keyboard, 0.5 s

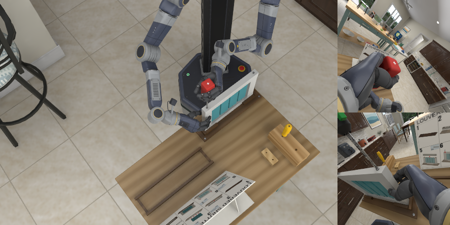R 42 1612 710, 70 47 54, 62 -1 -79, 18, tips 15 30 124, 20 63 125, 4 63 125, -13 63 122, -27 60 109. L 11 1353 690, -84 11 -54, -54 1 84, 4, tips 16 -33 122, 22 -55 125, 5 -47 121, -12 -51 120, -27 -66 108. Base. Camera 1779, -7 91 41, 100 8 0

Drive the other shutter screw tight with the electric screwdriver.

R> x15 thumb -1 0 0 index 0 -1 -1 L> d2 r8 s4 q5 x4
